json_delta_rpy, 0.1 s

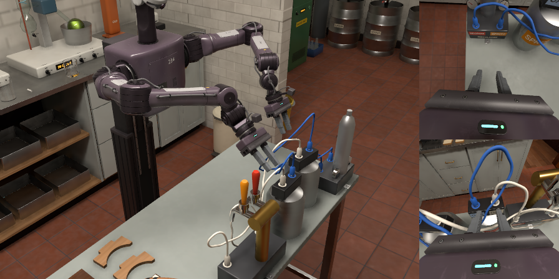R 685 -91 244, 79 -6 -61, -8 -100 -1, 32. L 536 268 160, 48 -4 -88, -9 -100 0, 32. Base. Camera 1248 -1088 1041, -54 66 -52, 78 63 -2

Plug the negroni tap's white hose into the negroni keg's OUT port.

{"right": {"position": {"x": -7.3, "y": -4.1, "z": -1.1}, "rotation": {"roll": -0.2, "pitch": 3.4, "yaw": 4.3}}}
